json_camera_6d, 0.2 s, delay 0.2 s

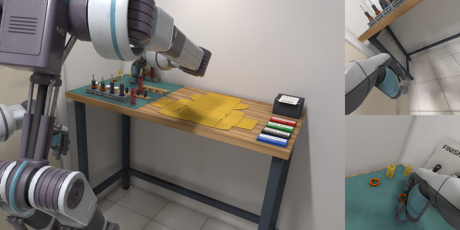R -233 -193 1778, -25 90 37, -3 -39 92, 24, tips 24 27 133, 25 89 136, 8 54 93. L -478 163 1278, -6 93 37, -19 35 -92, 20, tips 22 -38 153, 30 -78 154, 6 -78 154. Base. Camera 1333, 6 -93 -36
{"right": {"position": [-0.233, -0.193, 1.778], "rotation": [-0.969, -0.217, -0.118, -0.025, -0.389, 0.921], "gripper": 0.024, "thumb": [0.024, 0.027, 0.133], "index": [0.025, 0.089, 0.136], "middle": [0.008, 0.054, 0.093]}, "left": {"position": [-0.478, 0.163, 1.278], "rotation": [0.981, 0.123, -0.153, -0.187, 0.349, -0.918], "gripper": 0.020, "thumb": [0.022, -0.038, 0.153], "index": [0.030, -0.078, 0.154], "middle": [0.006, -0.078, 0.154]}, "base": [0.000, 0.000, 0.000]}

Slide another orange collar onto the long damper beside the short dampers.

{"right": {"position": [-0.233, -0.193, 1.778], "rotation": [-0.970, -0.216, -0.116, -0.023, -0.390, 0.920], "gripper": 0.017, "thumb": [0.024, 0.032, 0.133], "index": [0.025, 0.085, 0.135], "middle": [0.008, 0.054, 0.093]}, "left": {"position": [-0.478, 0.163, 1.278], "rotation": [0.981, 0.123, -0.153, -0.187, 0.349, -0.918], "gripper": 0.020, "thumb": [0.022, -0.038, 0.153], "index": [0.030, -0.078, 0.155], "middle": [0.006, -0.079, 0.154]}, "base": [0.000, 0.000, 0.000]}
